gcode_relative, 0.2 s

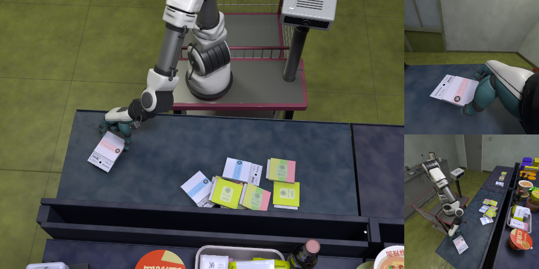R 601 -388 37, 37 -21 -90, -49 -87 0, 50, tips 15 2 125, 15 90 126, 6 45 63, -10 42 56. Camera 1246 -87 1306, -46 -2 -89, -2 100 -2

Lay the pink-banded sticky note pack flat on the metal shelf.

G91 G1 X-0.1 Y-1.0 Z-5.6 A-1.2 B-1.5 C-0.2 S34.9
